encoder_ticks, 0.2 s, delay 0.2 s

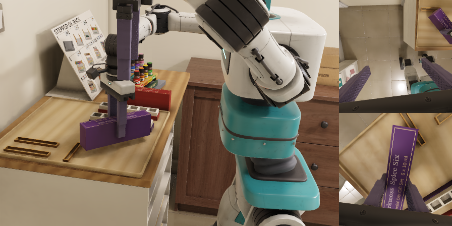R joints 88 22 -93 98 -93 86 39, 437 -54 64, 0 0 -100, 60 -80 0, 41. L joints 140 48 -103 101 -52 108 -125, 370 239 368, 0 0 -100, 0 -100 0, 128. Torso joints 380. Base. Camera 267 1065 631, 1 -91 -41, -100 -4 6
3048,2300,988,3162,995,3029,2495,41,3640,2598,881,3194,1451,3281,626,128,380,0,0,2048

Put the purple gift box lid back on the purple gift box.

3066,2376,1000,3188,1014,3046,2736,28,3640,2598,881,3195,1451,3281,626,128,380,0,0,2048
